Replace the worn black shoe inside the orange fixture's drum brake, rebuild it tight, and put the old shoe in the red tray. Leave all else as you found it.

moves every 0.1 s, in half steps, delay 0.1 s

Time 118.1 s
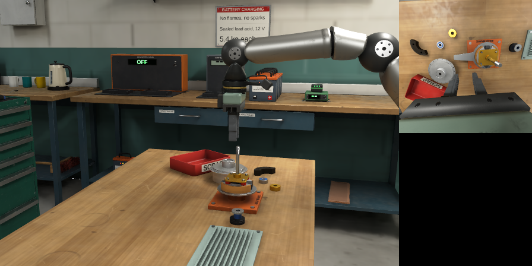C511 R524562536500600500479500402032e613502519

R494556590500492500500e485536548
R494558576502494500500e485534544
R496554554502496500500
R498542528
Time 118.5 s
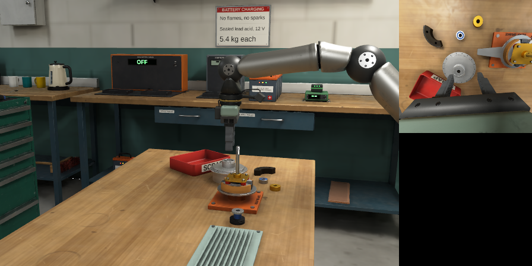C511 R523574556500600500485500401056e609510530

R500526512
R500512502500500500500
hold
hold
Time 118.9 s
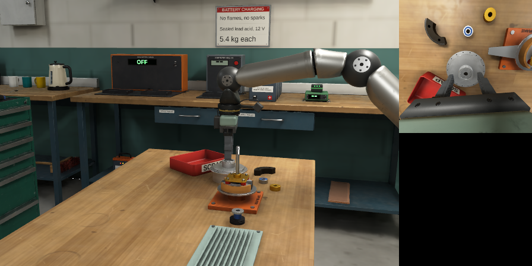C511 R523581560500600500486500401056e608512532

hold
hold
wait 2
R502518500
R502534500
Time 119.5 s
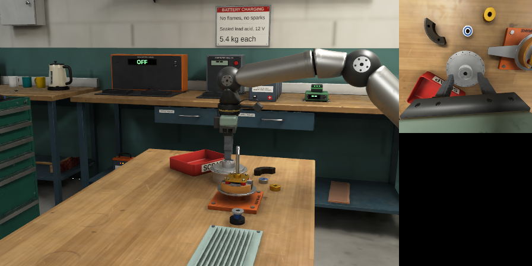C511 R523581560500600500486500401056e608512532

R500534502
R500524500
R500514500
hold
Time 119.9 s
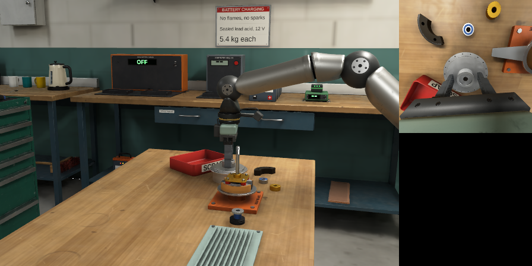C511 R523588560500600500486500401056e608513533

hold
R500500498500500500460
R500500500500500500460
R500500500500500500460
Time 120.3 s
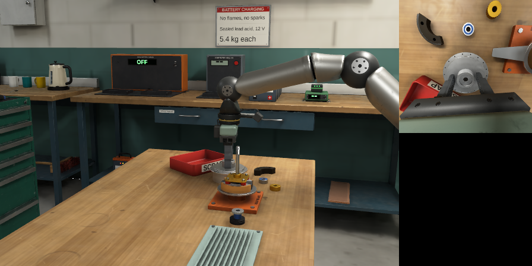C511 R523588560500600500486500401039e608513533

R500500500500500500490
R500500500500500500490
R500500500500500500490
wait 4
R500490500
R500476500
R501448494
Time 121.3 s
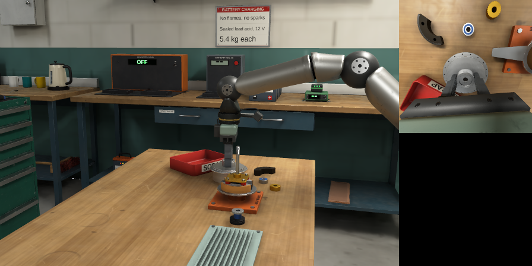C511 R523587560500600500486500401039e608513533

R502424486
R502410474
R502408460
R502412446
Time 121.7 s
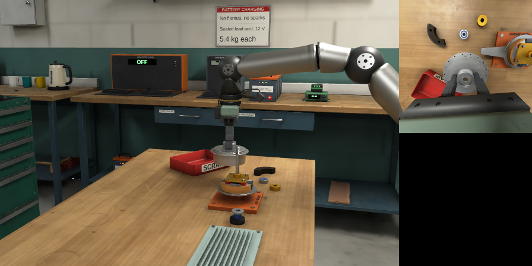C511 R523570556500600500486500401039e609510529

R504420436
R505428426
R506434420
R505444414
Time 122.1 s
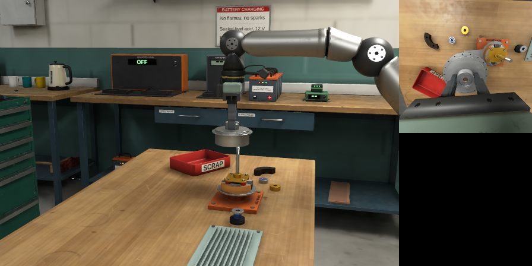C511 R524555543500600500486500401039e612505522

R506454410
R506466408
R505480412
R504504432
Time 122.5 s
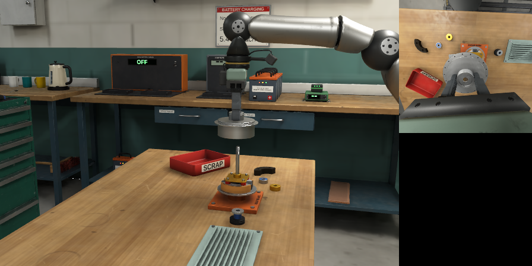C511 R525544520500600500486500401039e614500513

R503526454
R501540478e508496503
R501546494
R500542502
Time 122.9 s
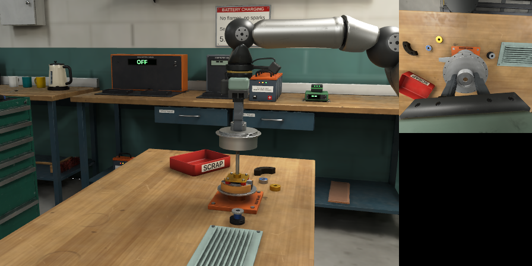C511 R525551512500600500486500401039e616498510

R500534500
R502522502
R500512502
hold
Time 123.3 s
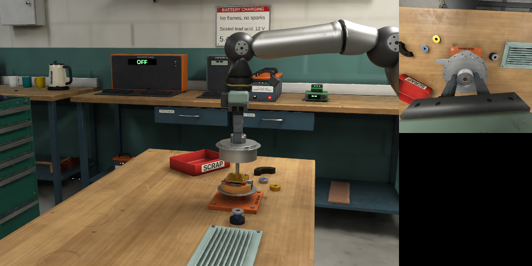C511 R525558512500600500486500401039e616498511

hold
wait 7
R500500500
R500504500
R500506500
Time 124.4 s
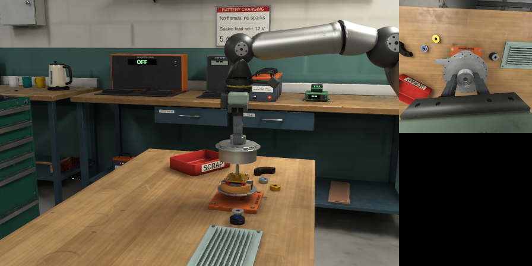C511 R525559512500600500486500401039e616498511

R502504500
R502504500
R500506500
R500506500
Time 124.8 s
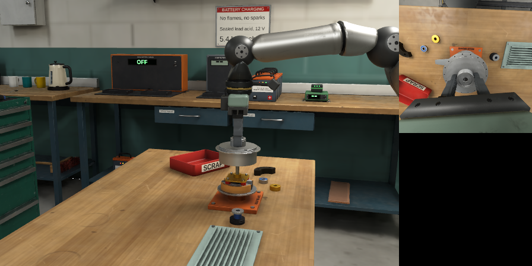C511 R525560512500600500486500401039e616498511

hold
hold
hold
R500520500
